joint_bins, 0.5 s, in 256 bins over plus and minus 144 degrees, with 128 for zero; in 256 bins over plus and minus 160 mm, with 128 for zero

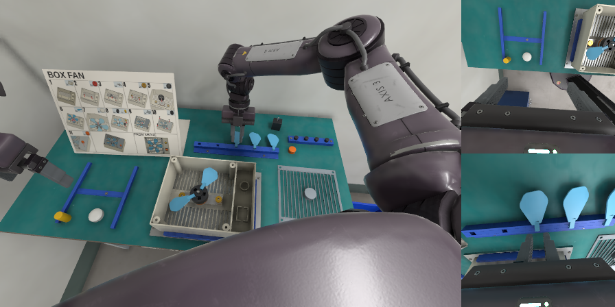R joints 93 21 -125 62 -70 36 -26, 527 -183 63, -30 13 -94, -40 -91 0, 19. L joints 151 58 -136 122 -82 28 -62, 400 287 298, 0 -1 -100, -42 -91 0, 110. Torso joints 753. Base. Camera 122 -21 650, 50 -17 -85, -32 -95 0

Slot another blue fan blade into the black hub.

126 127 128 127 129 127 128 43 128 128 128 128 128 128 128 255 128 128 128 128
